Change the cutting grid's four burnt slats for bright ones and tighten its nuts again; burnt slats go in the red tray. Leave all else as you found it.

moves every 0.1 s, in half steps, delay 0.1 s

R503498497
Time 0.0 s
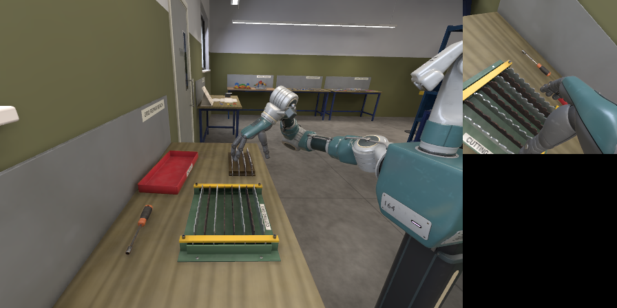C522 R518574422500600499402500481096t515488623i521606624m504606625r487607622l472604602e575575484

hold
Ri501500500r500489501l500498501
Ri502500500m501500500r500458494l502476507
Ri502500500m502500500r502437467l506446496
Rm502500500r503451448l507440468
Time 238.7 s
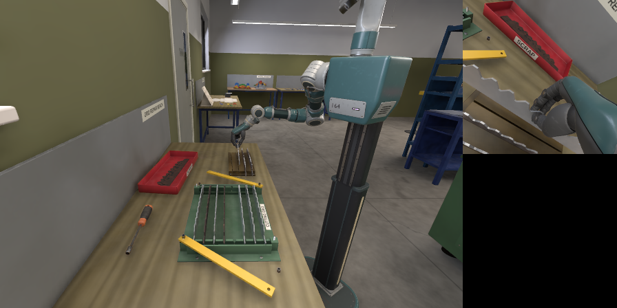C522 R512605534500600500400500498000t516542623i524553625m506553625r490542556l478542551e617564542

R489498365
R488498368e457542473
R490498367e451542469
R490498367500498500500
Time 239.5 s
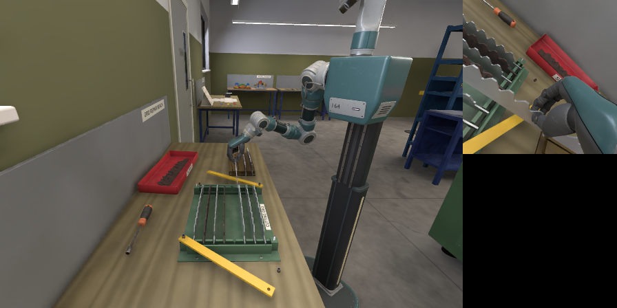C522 R507605480500600500400500498000t516542623i524553625m506553625r490542556l478542551e596585519

R492496369
R492498369e433522430
R493498371501500502500e421510444
R493498373t507544469i493474485e415504444
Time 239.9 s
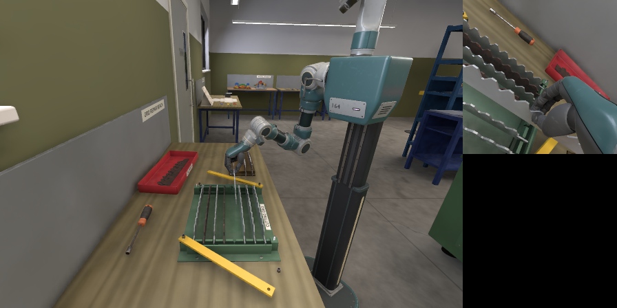C522 R504605451500600500400500498000t516542623i524553625m506553625r490542556l478542551e581591503

R495500376e416496443
R496518401e437494458
R498538432e472496471
R502544466e498500486
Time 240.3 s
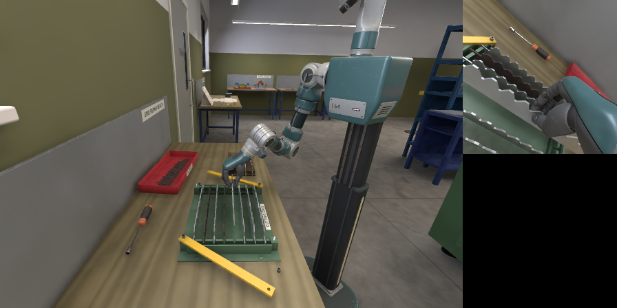C522 R502609427500600500400500498000t516542623i524553625m506553625r490542556l478542551e569590493

R505538490
R503522503500500500500
hold
hold
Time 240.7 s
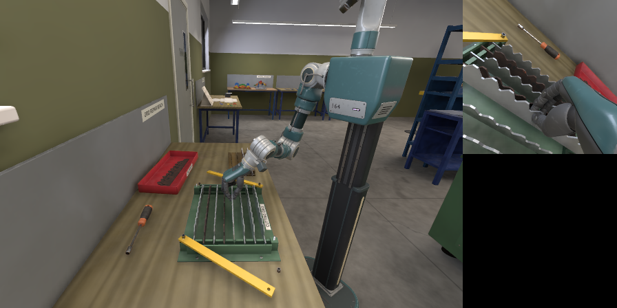C522 R502616425500600500400500498000t516542623i524553625m506553625r490542556l478542551e570590493

hold
R504496499
R504496499
R506496498
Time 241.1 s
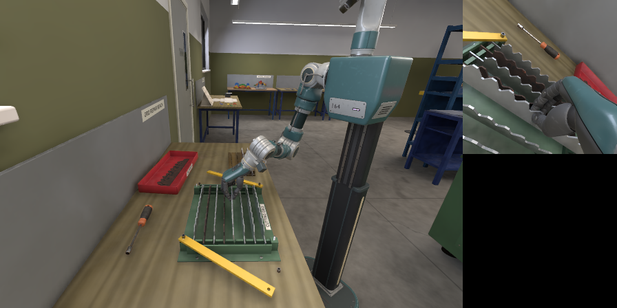C522 R502616425500600500400500498000t516542623i524553625m506553625r490542556l478542551e570590493

R506496500
hold
hold
hold
